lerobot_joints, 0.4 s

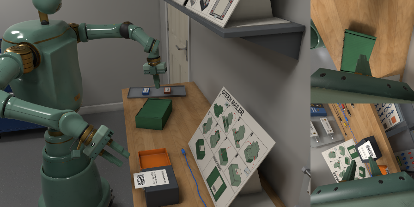R joints 86 81 -100 92 66 -23 -51, 566 -521 159, 79 0 -61, -61 0 -79, 38. L joints 96 17 -97 73 118 -97 -8, 564 87 167, 9 0 -100, 99 -6 9, 0. Torso joints 373. Base. Camera 859 -1252 735, -20 88 -44, 98 20 -5
{"right_j1.pos": 85.5, "right_j2.pos": 80.9, "right_j3.pos": -100.3, "right_j4.pos": 91.7, "right_j5.pos": 66.1, "right_j6.pos": -23.2, "right_j7.pos": -51.0, "right_grip.pos": 34, "left_j1.pos": 96.4, "left_j2.pos": 17.5, "left_j3.pos": -97.4, "left_j4.pos": 73.4, "left_j5.pos": 118.2, "left_j6.pos": -96.5, "left_j7.pos": -8.0, "left_grip.pos": 0, "t1.pos": 373.2, "forward.pos": 0.0, "left.pos": 0.0, "turn_left.pos": 0.0}

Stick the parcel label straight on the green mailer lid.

{"right_j1.pos": 57.9, "right_j2.pos": 79.4, "right_j3.pos": -79.2, "right_j4.pos": 89.6, "right_j5.pos": 12.9, "right_j6.pos": -12.1, "right_j7.pos": -8.5, "right_grip.pos": 34, "left_j1.pos": 96.4, "left_j2.pos": 17.4, "left_j3.pos": -97.4, "left_j4.pos": 73.3, "left_j5.pos": 118.2, "left_j6.pos": -96.5, "left_j7.pos": -8.0, "left_grip.pos": 0, "t1.pos": 373.2, "forward.pos": -0.1, "left.pos": 0.1, "turn_left.pos": 0.0}
